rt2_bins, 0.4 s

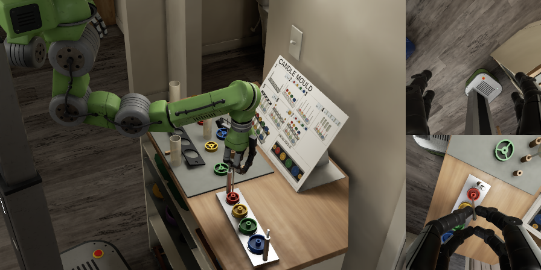R 441 -438 168, 0 0 -100, 96 26 0, 1, tips 19 -7 147, 18 10 147, -18 7 146, -18 -6 146. L 362 479 249, 0 0 -100, 61 -79 0, 126, tips 18 74 147, 18 -74 147, -18 -74 147, -18 74 147. Base. Camera -303 -1359 1200, 44 66 -61, 83 -55 0

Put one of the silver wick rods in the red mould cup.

0 128 125 115 134 124 128 255 128 128 128 128 128 128 128 128 128 128 128 128 128 128 128 128 128 128 0 128 128 128 128 128 128 128 128 128 128 128 128 128 128 128
